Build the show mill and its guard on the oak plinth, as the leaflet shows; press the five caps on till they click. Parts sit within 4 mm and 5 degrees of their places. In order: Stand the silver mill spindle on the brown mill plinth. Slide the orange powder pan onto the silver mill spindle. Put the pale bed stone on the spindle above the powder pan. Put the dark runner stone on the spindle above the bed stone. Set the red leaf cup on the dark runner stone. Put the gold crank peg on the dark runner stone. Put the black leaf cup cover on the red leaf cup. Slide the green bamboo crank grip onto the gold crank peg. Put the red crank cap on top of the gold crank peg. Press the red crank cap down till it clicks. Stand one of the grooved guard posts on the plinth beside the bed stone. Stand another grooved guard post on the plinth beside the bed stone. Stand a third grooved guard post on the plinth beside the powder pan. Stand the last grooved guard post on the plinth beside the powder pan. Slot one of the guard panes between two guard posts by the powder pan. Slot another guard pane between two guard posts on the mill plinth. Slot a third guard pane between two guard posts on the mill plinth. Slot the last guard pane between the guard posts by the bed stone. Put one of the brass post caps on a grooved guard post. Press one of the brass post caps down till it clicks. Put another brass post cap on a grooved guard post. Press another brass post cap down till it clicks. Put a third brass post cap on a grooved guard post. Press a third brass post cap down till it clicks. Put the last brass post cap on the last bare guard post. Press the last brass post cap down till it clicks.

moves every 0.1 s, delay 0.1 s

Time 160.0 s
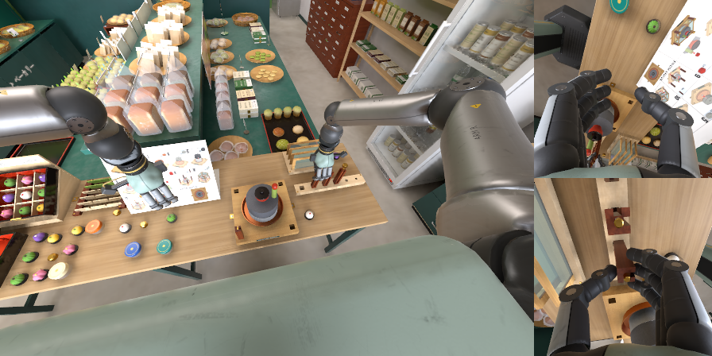C557 R560669371502600491518491402017t500484644i523513645m500519647r477512646e597554330 L421625322500600500448500586031t500525645i523476646m500476646r477477646e371528274

R500487499
R500476498
R499468495500503500500
R496467490500507499500
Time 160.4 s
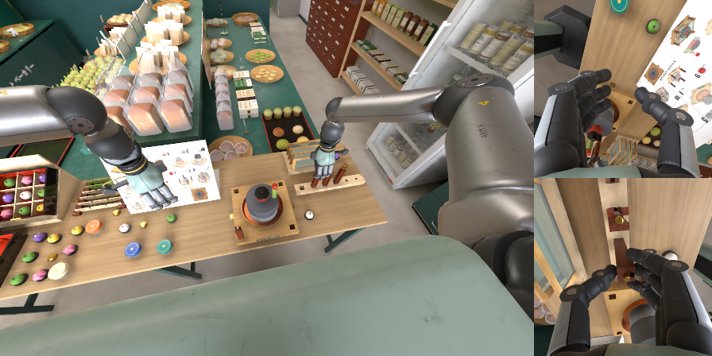C557 R560664371501600491518491402017t500484645i523513645m500519647r477512645e599552329 L421625322500600500448500586031t500525645i523476646m500476646r477477646e371528274

R490474481501515499500
R484484471501522500500
R481491465501527500500e512501493
R480494462501530500500e509501494
